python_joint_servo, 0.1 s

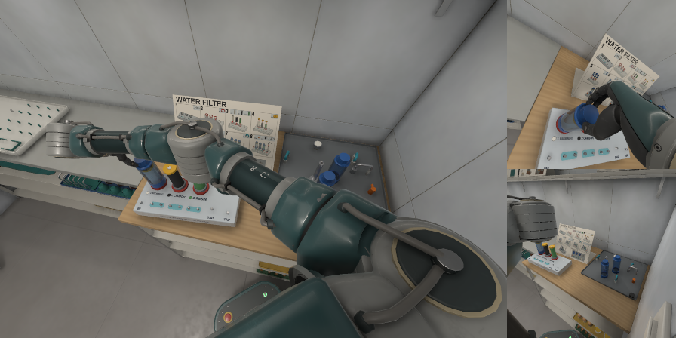R joints 76 -16 -88 39 41 -97 111, 643 122 211, 0 0 -100, 57 -82 1, 33, tips 12 22 124, 24 69 125, 6 70 125, -10 43 56, -22 41 51. Torso joints 828. Base. Head -27 56. Camera 119 -31 737, 50 -26 -83, -45 -89 0
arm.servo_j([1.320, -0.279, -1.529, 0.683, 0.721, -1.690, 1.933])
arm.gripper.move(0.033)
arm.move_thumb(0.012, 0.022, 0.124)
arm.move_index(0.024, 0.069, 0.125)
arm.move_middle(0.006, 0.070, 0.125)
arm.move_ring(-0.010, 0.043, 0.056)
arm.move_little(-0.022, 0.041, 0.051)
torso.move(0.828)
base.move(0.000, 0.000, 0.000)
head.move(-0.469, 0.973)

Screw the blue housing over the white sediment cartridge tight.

arm.servo_j([1.320, -0.294, -1.527, 0.659, 0.721, -1.694, 1.939])
arm.gripper.move(0.018)
arm.move_thumb(0.017, 0.039, 0.120)
arm.move_index(0.023, 0.063, 0.124)
arm.move_middle(0.006, 0.062, 0.123)
arm.move_ring(-0.011, 0.043, 0.055)
head.move(-0.468, 0.972)
